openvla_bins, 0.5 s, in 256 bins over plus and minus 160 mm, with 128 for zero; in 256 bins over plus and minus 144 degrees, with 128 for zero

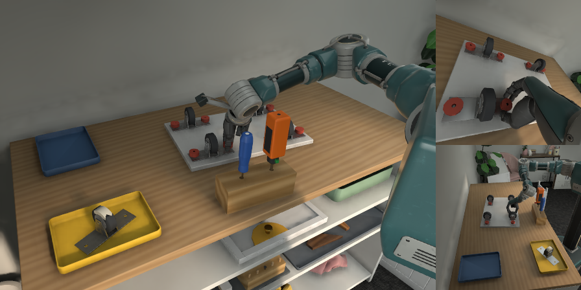R 30 -5 975, -12 83 54, 8 -53 84, 27, tips 15 27 124, 24 68 125, 5 69 125, -10 40 60, -22 40 54. Base. Camera 557, 3 -84 -54

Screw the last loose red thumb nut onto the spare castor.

129 128 128 129 86 101 84 128 126 129 128 127 129 129 127 129 128 128 131 128 127 131 128 128 128
